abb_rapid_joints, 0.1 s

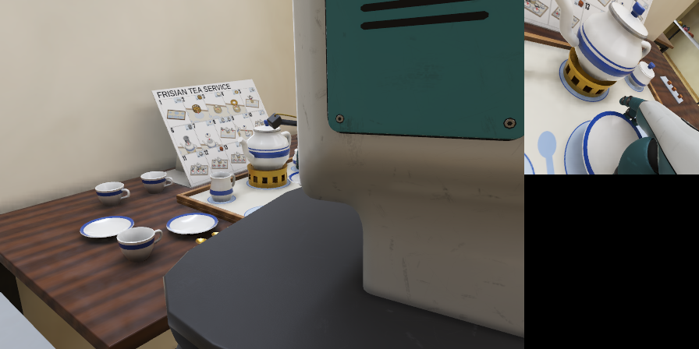R joints -4 57 88 23 -63 64, 405 -625 59, 0 -1 -100, 57 -82 1, 96, tips 9 -3 125, 25 133 108, 4 118 124, -14 116 119, -35 118 91. Torso joints 330. Base. Camera -53 308 396, 51 -81 -30, -85 -53 -2
MoveAbsJ [-3.8,57.0,88.4,23.5,-62.9,63.9], vmax, fine, tool0;
g_MoveTo 96.0;
Set_thumb [8.7,-3.2,124.8];
Set_index [24.9,132.7,108.3];
Set_middle [3.8,118.0,124.2];
Set_ring [-13.7,116.0,119.0];
Set_little [-34.7,118.4,91.2];
Set_torso [330.1];
Set_base [0.0,0.0,0.0];

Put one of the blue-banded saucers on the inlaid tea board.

MoveAbsJ [-1.5,52.2,84.7,19.9,-61.3,61.3], vmax, fine, tool0;
Set_thumb [7.5,7.4,126.9];
Set_index [25.1,133.0,108.6];
Set_middle [3.8,112.1,126.1];
Set_ring [-13.0,111.7,120.8];
Set_little [-34.9,119.4,90.1];
Set_base [0.0,0.2,0.0];
